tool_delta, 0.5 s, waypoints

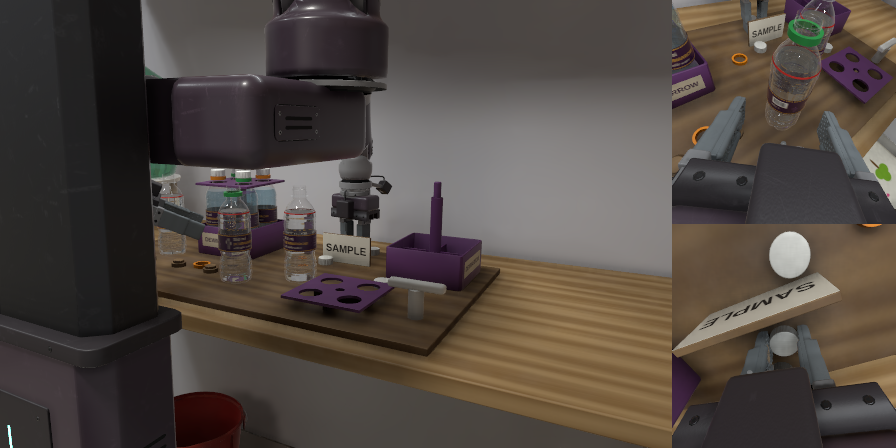R 42 288 1129, 0 100 0, -78 1 63, 30. L -253 195 949, 87 42 24, 27 0 -96, 80. Base. Camera 315, 0 20 98, 100 0 0

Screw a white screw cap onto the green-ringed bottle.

R505503457500499495494 L500500500 B500500500
